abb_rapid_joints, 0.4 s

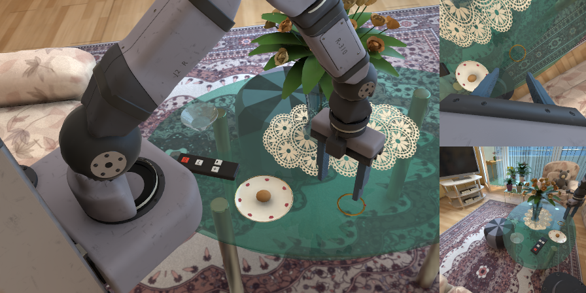R joints 23 44 107 0 29 -23, 435 -159 636, 0 0 -100, 0 -100 0, 74. Torso joints 654. Camera -82 -432 1355, 43 55 -72, 69 -71 -12
MoveAbsJ [23.1,44.1,107.2,0.3,28.9,-23.4], vmax, fine, tool0;
g_MoveTo 73.7;
Set_torso [654.0];

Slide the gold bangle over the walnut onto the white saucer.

MoveAbsJ [24.7,57.2,92.4,-0.2,30.1,-24.6], vmax, fine, tool0;
